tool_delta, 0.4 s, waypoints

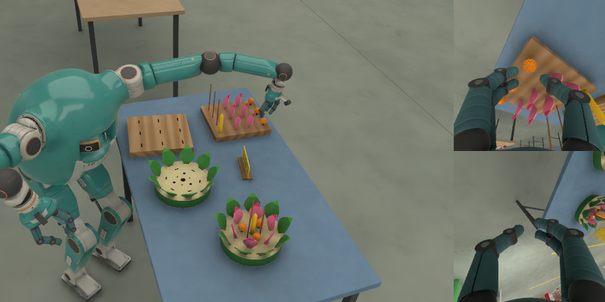R -368 1012 800, 40 91 9, 70 -37 61, 17, tips 0 -18 146, 12 16 146, -12 17 146. L 259 1166 1651, -18 97 15, -64 0 -77, 34, tips 0 26 145, 12 -25 147, -12 -25 147. Base. Camera 2024, 5 65 76, 100 -8 0

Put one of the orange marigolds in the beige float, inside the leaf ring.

R500500500500500500501t500501500i500500500m500500500 L503501516t500500500i500500500m500500500 B500500500
